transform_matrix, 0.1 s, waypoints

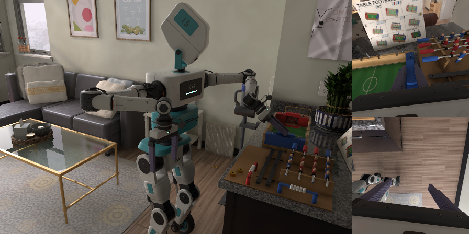R 287 -389 78, 0 0 -100, 0 -100 0, 128. L 597 253 106, 79 16 -59, 19 -98 -1, 27. Base. Camera 955 -1165 655, -58 74 -34, 78 62 2
right matrix: 1.000 0.000 0.000 0.287 0.000 -1.000 0.000 -0.389 0.000 0.000 -1.000 0.078; gripper: 0.128
left matrix: 0.578 0.189 0.794 0.597 0.104 -0.982 0.158 0.253 0.809 -0.009 -0.587 0.106; gripper: 0.027
base: 0.000 0.000 0.000

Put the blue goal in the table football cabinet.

left matrix: 0.578 0.189 0.794 0.598 0.104 -0.982 0.158 0.254 0.809 -0.009 -0.587 0.105; gripper: 0.043
